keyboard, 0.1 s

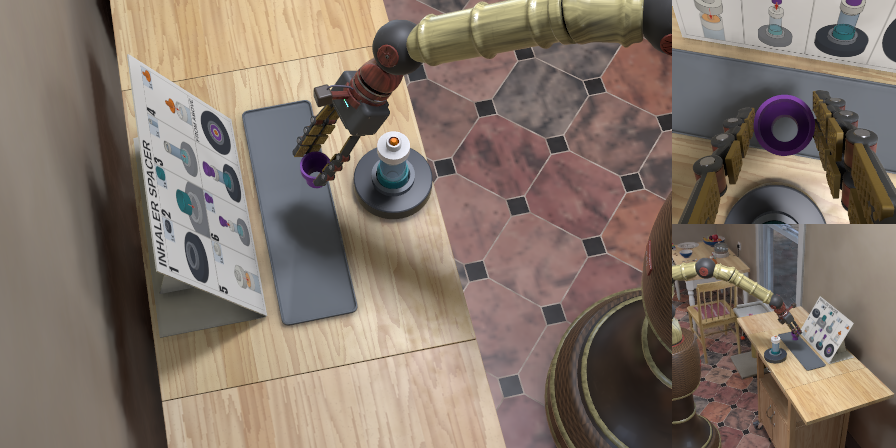R -77 1562 913, -49 85 -21, -41 -1 91, 50. Camera 2612, -3 89 45, 100 3 0

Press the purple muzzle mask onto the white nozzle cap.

> d17 r12 w4 x10
